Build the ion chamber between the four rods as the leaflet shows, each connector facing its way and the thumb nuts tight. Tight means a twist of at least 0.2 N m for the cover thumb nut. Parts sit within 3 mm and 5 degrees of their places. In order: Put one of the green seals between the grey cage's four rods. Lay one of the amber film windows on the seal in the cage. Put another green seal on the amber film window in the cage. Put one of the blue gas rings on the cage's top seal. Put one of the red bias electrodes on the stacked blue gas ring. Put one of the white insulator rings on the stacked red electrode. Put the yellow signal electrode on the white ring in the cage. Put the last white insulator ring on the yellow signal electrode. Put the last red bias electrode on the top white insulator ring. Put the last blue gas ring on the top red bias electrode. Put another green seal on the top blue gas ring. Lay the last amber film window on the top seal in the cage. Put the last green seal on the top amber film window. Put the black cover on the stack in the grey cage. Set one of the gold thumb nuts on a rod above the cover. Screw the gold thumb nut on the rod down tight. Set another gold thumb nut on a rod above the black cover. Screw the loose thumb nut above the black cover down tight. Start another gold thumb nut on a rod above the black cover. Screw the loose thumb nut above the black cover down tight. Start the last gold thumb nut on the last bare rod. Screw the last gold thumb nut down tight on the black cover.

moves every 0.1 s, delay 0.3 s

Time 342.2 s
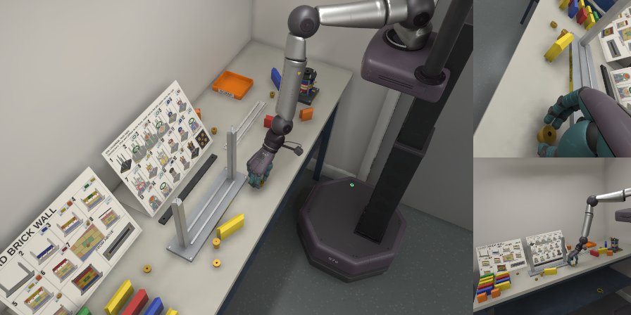C550 R520810481500600500431500428026t515527625i523567625m506567625r490540566l479539559e550677535

Rt501508497i500497499m500496498r500500499
Rt501517494i499493497m500493496r500500497l500500497
Rt502523492i499490496m500491495l501500497
Rt502521493r500500497
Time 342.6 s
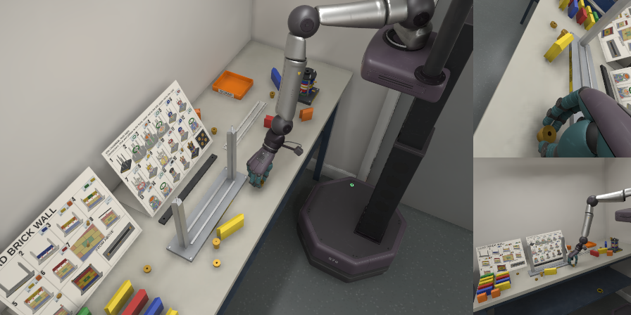C550 R520810481500600500431500428020t515529625i524564626m506563626r490540566l479539559e550677535

Ri498491497m499491496r500500497l501501498
Rl501500498
Rr500500497l500500498
Rr500500497l500500498
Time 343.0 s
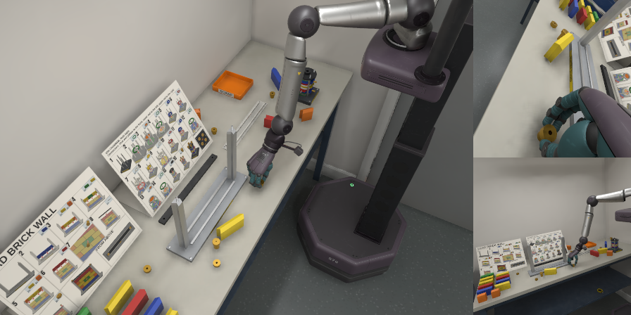C550 R520810481500600500431500428016t515532624i524562625m507562625r490540563l479539557e550677535

hold
Rr499501497l500501498
hold
hold
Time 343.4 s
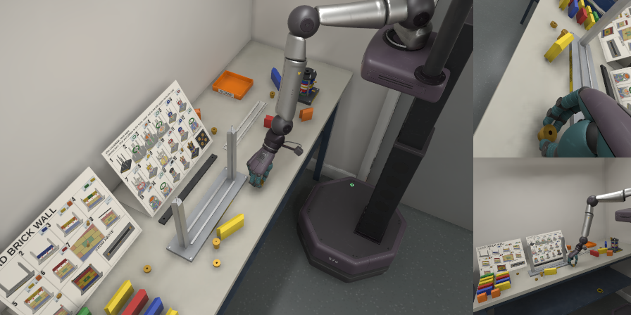C550 R520810481500600500431500428016t515532624i524563625m506562625r491540560l479540554e550677535

Rr500501499l500501499
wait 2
R502487501r500502499
R502474501
R501460501
R501452501
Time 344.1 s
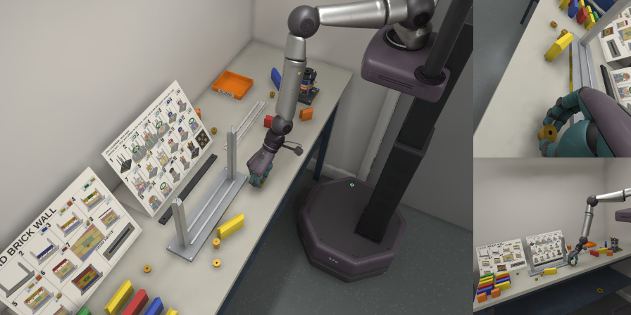C550 R520810481500600500431500428016t515532624i524563625m506562625r490542556l478541551e550677535

R501448501
R502446501
R502445500
R502445500
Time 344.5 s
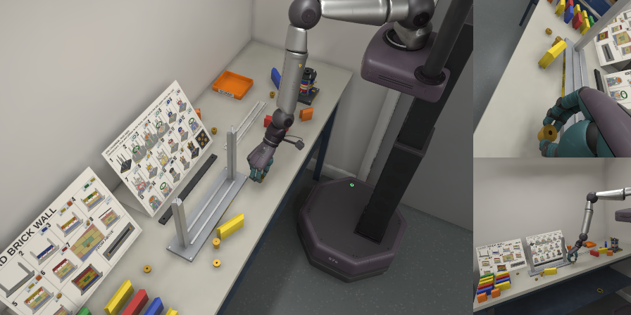C550 R520801482500600500431500428016t515532624i524563625m506562625r490543556l478542551e550668536

R502445500
R502445500
R502445500
R501447500
